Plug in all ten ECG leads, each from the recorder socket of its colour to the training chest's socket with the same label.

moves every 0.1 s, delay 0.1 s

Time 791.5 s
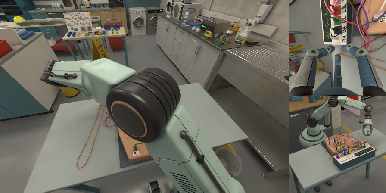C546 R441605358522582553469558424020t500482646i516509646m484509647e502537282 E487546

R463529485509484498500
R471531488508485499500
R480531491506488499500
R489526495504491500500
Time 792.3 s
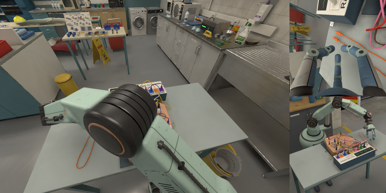C546 R424625352507571570494571429020t500482646i516509646m484509647e492543278 E487546

hold
R500500500
hold
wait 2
R500501509
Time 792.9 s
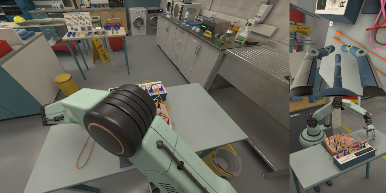C546 R424626352507571570494570429020t500482646i516509646m484509647e492544278 E487546

R499503519500499500500
R499507527
R499511530501498500500
R499518529
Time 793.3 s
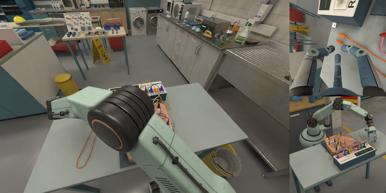C546 R424628360506571570494570429020t500482646i516509646m484509647e491547281 E487546

R499523525500498501500
R499525517
R500523510
R500519505
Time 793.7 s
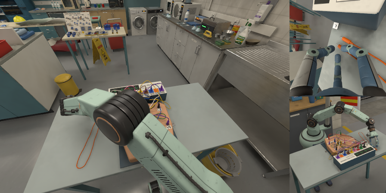C546 R423638370504571570496570429020t500482646i516509646m484509647e489555287 E487546

R499513503501499500500
R500507501
hold
Ri500502501
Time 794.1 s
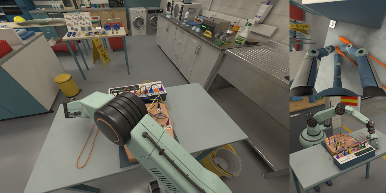C546 R423642371504570571496571430018t500482646i515507646m485507646e488558289 E487546

Ri500503501
Ri494498500m506498500
Ri490497497m509497497
hold
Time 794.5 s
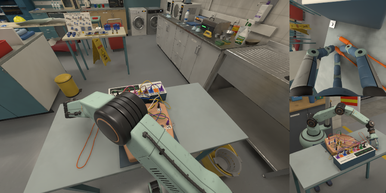C546 R423642371504570571496571430015t500482647i513506646m487506646e488558289 E487546

Ri495501498m505500498
Rm505501499
hold
hold
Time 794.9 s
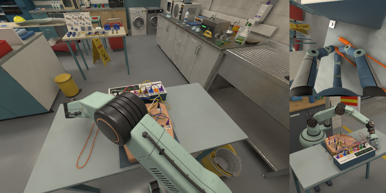C546 R423642371504570571496571430013t500482647i511505645m488505646e488558289 E487546

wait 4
R500501500
hold
R500502500
hold
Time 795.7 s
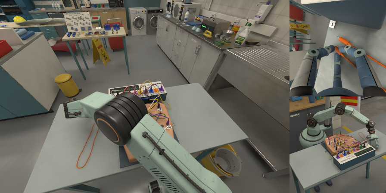C546 R423642371504570571496571430013t500482647i512505645m488505646e488558289 E487546

hold
R500497500
R500492500
hold
Ri495499498
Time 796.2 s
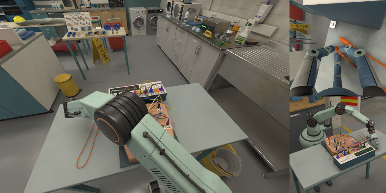C546 R423641371504570571496571430013t500482647i512506646m488506646e488557288 E487546

R499500500
hold
Ri496498501m503499501
Ri482490491m518491490
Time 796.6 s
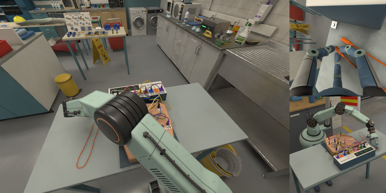C546 R423640371504570571496571430013t500482647i512506646m488506646e488557288 E487546

hold
Ri484494491m517494490
Ri485499493m516499493
Rm515500493
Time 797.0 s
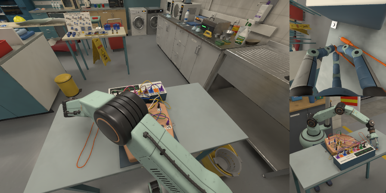C546 R423640371504570571496571430010t500482647i510500646m489500645e488557288 E487546

hold
hold
hold
hold
R501493500
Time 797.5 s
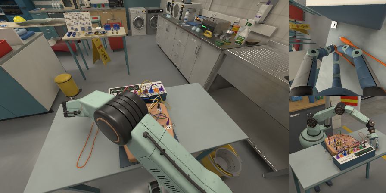C546 R423640371504570571496571430010t500482647i510501646m489501646e488557288 E487546

R501486501499502500500
R503481501496505500500
R504478501493508501500
R508474502491511502500
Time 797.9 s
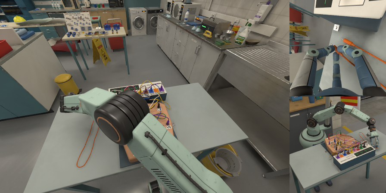C546 R424634371507573568492568427010t500482647i510501646m489501646e489556288 E487546

R511473502489513502500
R515473502488514502500
R518475503488514503500
R520477503489514503500
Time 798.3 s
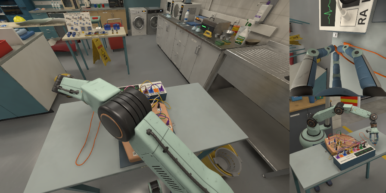C546 R430623371516584553475555420010t500482647i510501646m489501646e490556290 E487546

R523479503490514504500
R524481503490514505500
R526482504489514505500
R527485504489514505500
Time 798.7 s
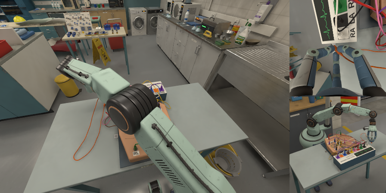C546 R440614372519592535455540420010t500482647i510501646m489501646e494556294 E487546

R528487503490514506500
R528488503491514506500
R529488503491514507500
R530490504491514507500
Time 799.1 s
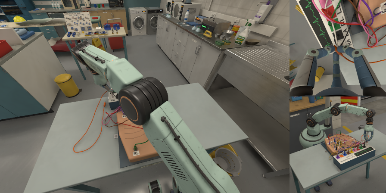C546 R452609373516597518436523427010t500482647i510502646m489501646e501553299 E487546

R531490503491514508500
R531491503492514508500
R530492503493513509500
R531493503493514509500
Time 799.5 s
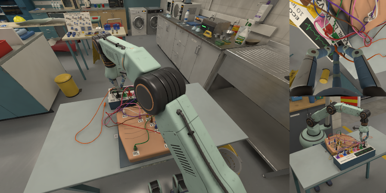C546 R465605374505600503420506440010t500482647i510502646m489501646e511547302 E487546

R531493503493514509500
R531494503494514510500
R531495503495514510500
R532496502495514510500
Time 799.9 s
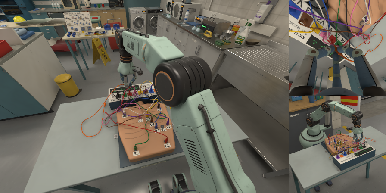C546 R478602375490599494410489459010t500482647i510502646m489501646e523540302 E487546

R531497502496513510500
R532497502496513511500
R533497502496514511500
R532498502497514511500
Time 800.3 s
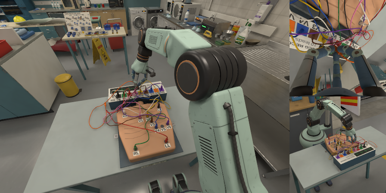C546 R491601376472596492407471479010t500482647i510502646m489501646e534533299 E487546

R532499503498514511500
R532500502499514511500
R531501502500513511500
R532501501500514511500
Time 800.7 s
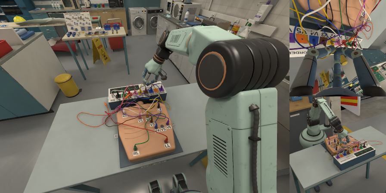C546 R504600377455589497411455499004t500482647i505501644m494501644e544528295 E487546

R532502501500514511500
R531503501501513511500
R531505502502513511500
R530509502502514511500
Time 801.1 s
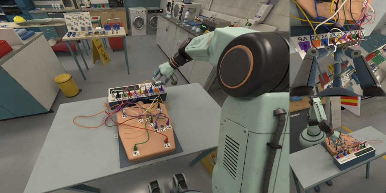C546 R518601378441580508421441516004t500482647i505501644m494501644e551524291 E487546

R527514503502514511500
R517517506503512510500
R508518509503510508500
R501519511502507505500
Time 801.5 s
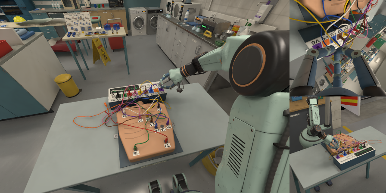C546 R527607380432569523436428527004t500482647i505501644m494501644e556523289 E487546

R496517512501503502500
R494513511
R495510508500501500500
R497507505
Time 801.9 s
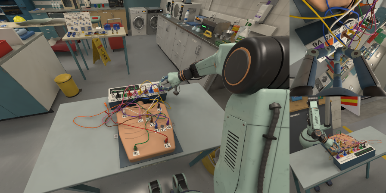C546 R525613385431567527440426529004t500482646i505501644m494501644e556526294 E487546

R498504503
R498502502
hold
hold
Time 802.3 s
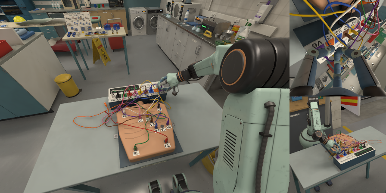C546 R525615386431567528440426530004t500482647i505501644m494502644e556528296 E487546

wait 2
R505492498i510508502m488509503
R509484496m486510504
R511480496i509506502m485511504
R512480496m490507502
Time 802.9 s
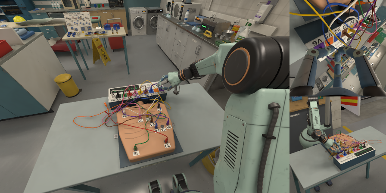C546 R526612385431567528440426530014t500482647i511506645m488507646e557526294 E487546

R511481496i502501501m499501500
R509482495500499500500m504497499
R502481496500498499500
R493481497499495498500
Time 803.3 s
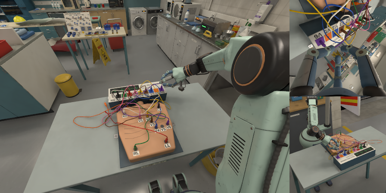C546 R531603384431567528440426529023t500482647i515509646m481512647e558523290 E487546

R486485496498491496500
R482489495498487494500m501499500
R480492495498485493500
R478494494499485493500
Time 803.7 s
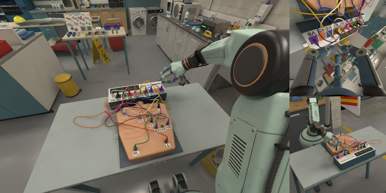C546 R526597381432571518432430523020t500482647i516509647m484510646e556523289 E487546

R477495494499484493500
R477496493499484493500
R477497494500484493500
R477498494501484493500
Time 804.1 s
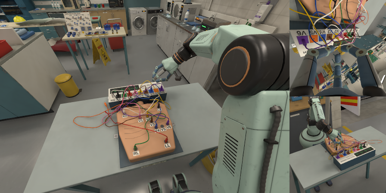C546 R517594378439579501421439507020t500482647i516509647m484509647e552525293 E487546

R477498493501484492500
R477499493501485492500
R476500493502484493500
R477500493502484493500
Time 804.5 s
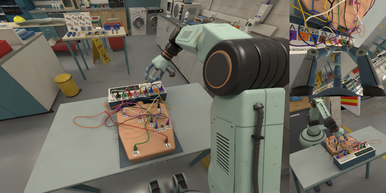C546 R507594375450586489415449486020t500482647i516509647m484509647e547528296 E487546

R477500493502484493500
R477500493503485493500
R476501492504484493500
R476502492504484493500
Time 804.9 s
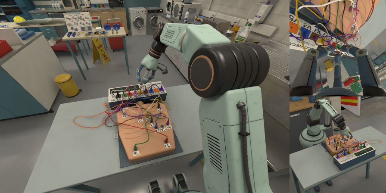C546 R497594372463591482416459464020t500482647i516509647m484509647e540531298 E487546

R477502493504484494500
R477502493504484494500
R477502492505484494500
R477502492506484495500
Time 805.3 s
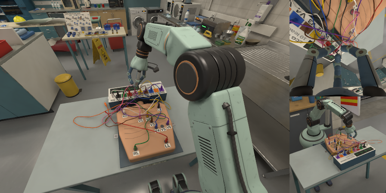C546 R488595368477595480424470442020t500482647i516509647m484509647e533534299 E487546

R477503492506485495500
R477504492506485495500
R477504492506484496500
R478504492506484496500
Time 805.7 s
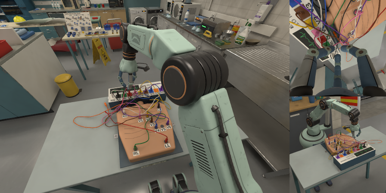C546 R478596365489598485438481424020t500482647i516509647m484509647e526535298 E487546

R478505492507484496500
R478506492507484497500
R481506492507486498500
R484506494506488498500
